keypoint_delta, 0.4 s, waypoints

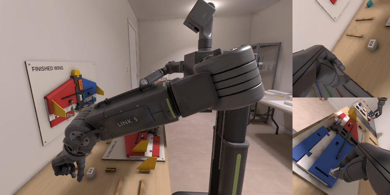R -27 331 1064, -1 100 0, -9 0 -100, 0, tips 13 32 105, 13 46 106, 5 37 55, -8 34 49, -18 34 44. L -209 306 347, 0 100 0, 87 0 -49, 6, tips 13 -26 105, 13 -52 105, 6 -37 62, -8 -34 55, -18 -32 50. Base. Camera 426, -1 23 97, 100 3 0

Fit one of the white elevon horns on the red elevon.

R519490380502500504502500496t501507498i501493498m500500500r500499501l500500500 L500500501505499497497500501t499500500i500499500m500500500r500500500l501500499 B500500500
